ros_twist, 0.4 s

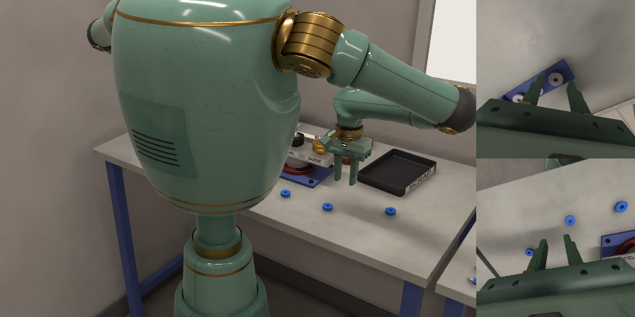R 297 -196 111, 0 0 -100, 0 100 0, 32. L 367 470 45, 0 0 -100, 71 71 0, 46. Base. Camera -816 -721 798, 70 55 -46, 61 -79 -3

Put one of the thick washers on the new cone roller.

right_twist: {linear: {x: 0.000, y: 0.000, z: 0.000}, angular: {x: 0.00, y: 0.00, z: 0.00}}
right_gripper: {position: 0.032}
left_twist: {linear: {x: 0.001, y: 0.000, z: -0.037}, angular: {x: 0.00, y: 0.00, z: 0.00}}
left_gripper: {position: 0.046}
cmd_vel: {linear: {x: 0.000, y: 0.000}, angular: {z: 0.000}}
